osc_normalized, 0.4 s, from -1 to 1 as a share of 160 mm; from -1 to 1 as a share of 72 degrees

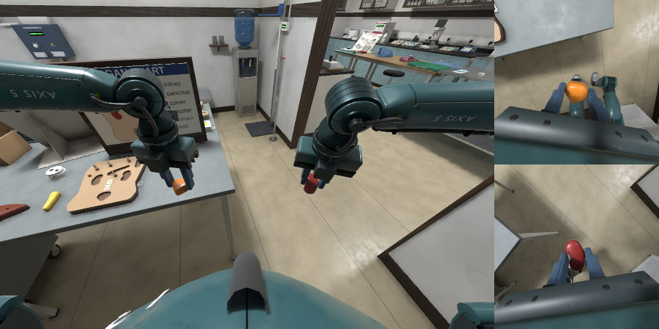R 384 -160 193, 21 -7 -98, -31 -95 0, 31. L 379 162 194, 1 -1 -100, -17 -99 0, 41. Base. Head 0 42. Camera 112 0 492, 74 0 -67, 0 -100 0

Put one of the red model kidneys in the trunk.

[0.000, 0.000, 0.000, 0.000, 0.000, 0.000, 0.48, 0.000, 0.000, 0.000, 0.000, 0.000, 0.000, 0.31, 0.116, 0.077, 0.030, 0.000, 0.000]
